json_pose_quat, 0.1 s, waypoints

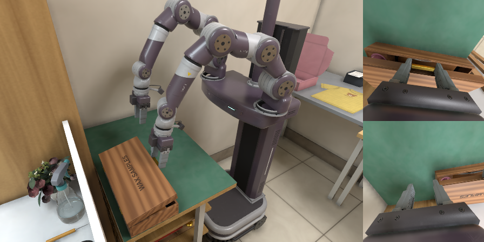R 482 -161 166, 13 0 -99, 0 100 0, 48. L 506 71 110, 20 0 -98, 0 100 0, 60. Base. Camera 758 668 710, -43 -72 -55, -86 51 1
{"right": {"position": [0.482, -0.161, 0.166], "rotation": [0.066, -0.002, 0.998, -0.002], "gripper": 0.048}, "left": {"position": [0.506, 0.071, 0.110], "rotation": [0.099, 0.000, 0.995, -0.002], "gripper": 0.060}, "base": [0.000, 0.000, 0.000]}

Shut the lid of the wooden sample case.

{"right": {"position": [0.481, -0.161, 0.166], "rotation": [0.066, -0.003, 0.998, -0.001]}, "left": {"position": [0.502, 0.072, 0.086], "rotation": [0.088, -0.005, 0.996, -0.002], "gripper": 0.050}}
